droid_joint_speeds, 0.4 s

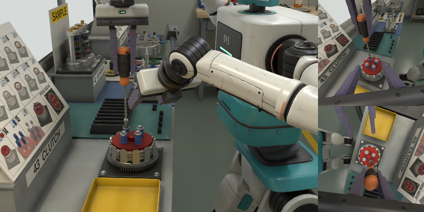R joints 145 0 -128 79 -28 79 145, 428 3 270, 0 0 -100, 100 -5 0, 33. L joints 85 80 -72 130 -59 52 -29, 384 130 224, 22 -77 -60, -96 -28 0, 65. Torso joints 357. Base. Camera 484 970 549, -14 -92 -37, -99 15 0

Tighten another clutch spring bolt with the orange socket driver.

[0.01, -0.01, -0.01, 0.01, 0.01, -0.01, 0.07, 0.63, 0.00, 0.00, 0.00, 0.00, 0.00, 0.00, 0.00, 0.50, 0.000, 0.000, 0.000, 0.000]
